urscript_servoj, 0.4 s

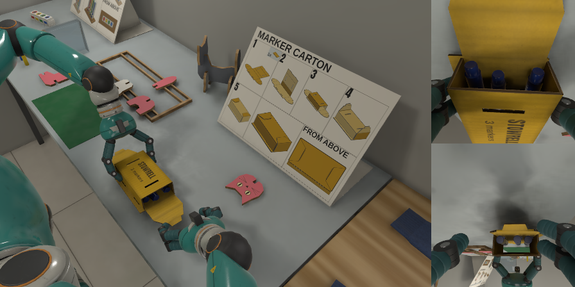R joints 111 114 -96 139 -46 29 26, 386 -183 57, 18 74 -65, -98 19 -6, 70, tips 0 -44 145, 12 42 146, -12 43 146. L joints 108 75 -74 129 -77 54 67, 401 50 33, -8 -53 -84, 99 -13 -1, 80, tips 0 50 145, 12 -48 147, -12 -48 147. Torso joints 305. Base. Camera 158 -535 712, 47 52 -71, 74 -68 -1
servoj([1.9437, 1.9953, -1.6721, 2.4299, -0.8060, 0.5045, 0.4531]) # right
rq_move(113) # right
set_thumb([0.000, -0.044, 0.145]) # right
set_index([0.012, 0.042, 0.146]) # right
set_middle([-0.012, 0.043, 0.146]) # right
servoj([1.8912, 1.3021, -1.2938, 2.2432, -1.3427, 0.9352, 1.1671]) # left
rq_move(93) # left
set_thumb([0.000, 0.050, 0.145]) # left
set_index([0.012, -0.048, 0.147]) # left
set_middle([-0.012, -0.048, 0.147]) # left
set_torso([0.305])
set_base([0.000, 0.000, 0.0000])

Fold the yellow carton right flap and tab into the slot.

servoj([1.9525, 2.0018, -1.7157, 2.4162, -0.6957, 0.5070, -0.1528]) # right
rq_move(186) # right
set_thumb([0.000, -0.024, 0.146]) # right
set_index([0.012, 0.022, 0.147]) # right
set_middle([-0.012, 0.023, 0.147]) # right
servoj([1.8905, 1.3031, -1.2934, 2.2436, -1.3421, 0.9336, 1.1656]) # left
rq_move(123) # left
set_thumb([0.000, 0.034, 0.145]) # left
set_index([0.012, -0.036, 0.147]) # left
set_middle([-0.012, -0.035, 0.147]) # left
set_base([0.000, 0.000, -0.0001])
